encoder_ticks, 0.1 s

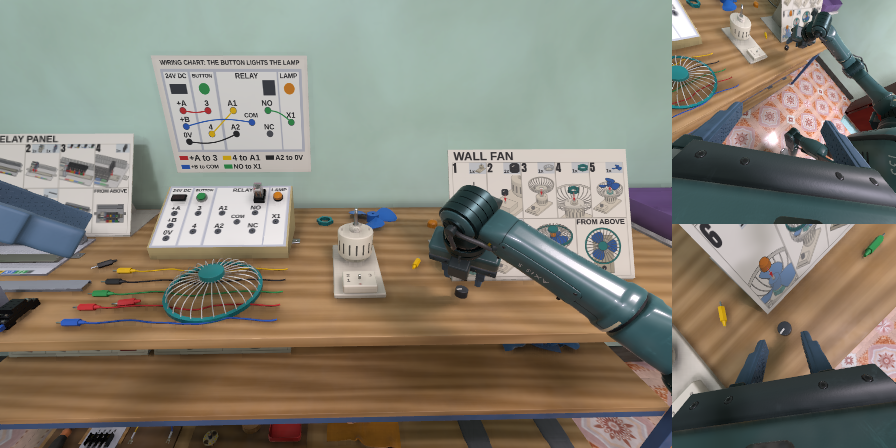R joints 69 35 -57 88 -142 100 72, 609 -271 71, 44 -31 -84, -58 -82 0, 46. L joints 68 69 -19 120 -59 85 11, 359 211 311, 32 -72 -62, -79 -56 24, 110. Torso joints 267. Base. Head -2 26. Camera 121 -4 426, 90 -3 -44, -4 -100 0
2831,2449,1397,3046,437,3185,2862,46,2817,2835,1836,3416,1375,3016,2173,110,267,0,0,2048,2023,2344

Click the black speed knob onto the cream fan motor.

2829,2449,1397,3041,436,3178,2859,46,2818,2835,1836,3415,1375,3017,2173,110,267,0,0,2048,2023,2344
